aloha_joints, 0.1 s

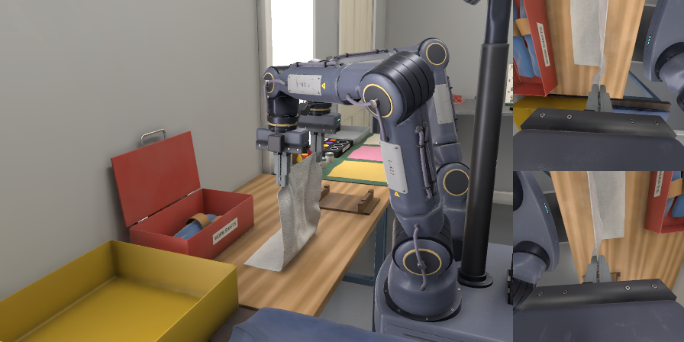R joints -29 16 11 91 -20 85 -47, 378 -58 230, 3 -1 -100, 100 0 3, 2. L joints 10 6 37 97 -23 87 -60, 376 169 232, 3 0 -100, -100 0 -3, 2. Torso joints 422. Camera -61 1112 560, 45 -85 -28, -89 -46 -4
[0.182, 0.112, 0.654, 1.685, -0.398, 1.513, -1.049, 0.02, -0.500, 0.281, 0.199, 1.593, -0.350, 1.490, -0.815, 0.02, 0.422]

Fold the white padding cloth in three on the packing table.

[0.192, 0.083, 0.648, 1.742, -0.365, 1.506, -1.054, 0.00, -0.501, 0.257, 0.205, 1.656, -0.327, 1.474, -0.798, 0.02, 0.422]
